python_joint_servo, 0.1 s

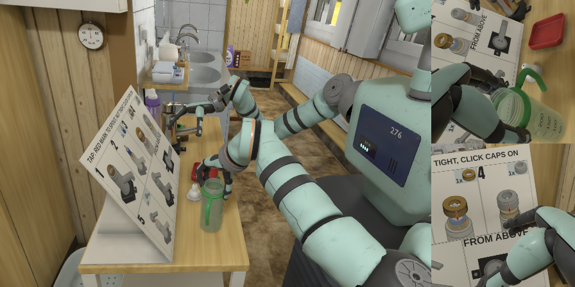R joints 33 34 2 122 60 -99 110, 559 -229 168, 44 63 -64, 82 -57 0, 81, tips 13 -11 103, 18 89 104, 3 89 106. L joints 78 40 -56 104 89 -80 47, 500 -10 119, 1 0 -100, -59 81 0, 54, tips 13 -5 105, 18 -72 105, 3 -72 106. Torso joints 229. Base. Camera 609 488 521, -18 -86 -48, -98 16 7
right.servo_j([0.576, 0.591, 0.035, 2.130, 1.053, -1.727, 1.919])
right.gripper.move(0.081)
right.move_thumb(0.013, -0.011, 0.103)
right.move_index(0.018, 0.089, 0.104)
right.move_middle(0.003, 0.089, 0.106)
left.servo_j([1.360, 0.704, -0.981, 1.819, 1.550, -1.398, 0.813])
left.gripper.move(0.054)
left.move_thumb(0.013, -0.005, 0.105)
left.move_index(0.018, -0.072, 0.105)
left.move_middle(0.003, -0.072, 0.106)
torso.move(0.229)
base.move(0.000, 0.000, 0.000)

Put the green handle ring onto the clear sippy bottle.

right.servo_j([0.589, 0.602, 0.045, 2.120, 1.074, -1.735, 1.919])
right.move_thumb(0.013, -0.007, 0.104)
right.move_index(0.018, 0.083, 0.105)
right.move_middle(0.003, 0.085, 0.106)
left.servo_j([1.357, 0.702, -0.980, 1.814, 1.554, -1.395, 0.797])
left.gripper.move(0.039)
left.move_thumb(0.013, -0.010, 0.105)
left.move_index(0.018, -0.068, 0.105)
left.move_middle(0.004, -0.069, 0.105)
